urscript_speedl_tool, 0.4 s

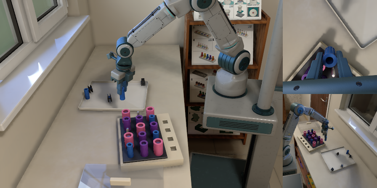R -119 663 1095, -14 98 11, 62 0 79, 24. Base. Camera 841, -2 53 85, 100 5 0

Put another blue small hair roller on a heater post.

speedl(in_tool([-0.192, 0.001, 0.004, 0.01, -0.01, -0.11]), a=5)
rq_move(217)
set_base([0.000, 0.000, 0.000])
